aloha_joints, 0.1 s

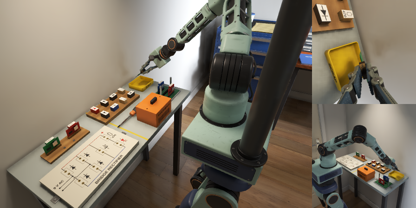R joints 78 58 45 107 -39 -5 -111, 581 -322 117, 74 1 -67, 67 1 74, 12. Torso joints 423. Base. Camera -75 551 655, 45 -67 -59, -85 -53 -4
[1.362, 1.010, 0.788, 1.871, -0.679, -0.087, -1.931, 0.09, 0.423, 0.000, 0.000, 0.000]

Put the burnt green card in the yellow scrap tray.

[1.362, 1.017, 0.784, 1.873, -0.683, -0.100, -1.933, 0.00, 0.423, 0.000, 0.000, 0.000]
